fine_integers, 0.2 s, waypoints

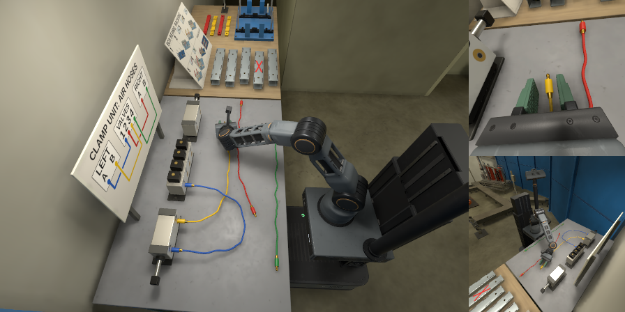R 558 -353 33, 15 -86 -48, -98 -17 0, 34. Base. Camera 467 439 924, 4 -57 -82, -100 -4 -2
55840,-35347,3287,17255,-14478,10220,3386,0,0,0

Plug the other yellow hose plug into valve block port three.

55866,-35569,2679,17254,-14484,10227,2386,13,0,-1
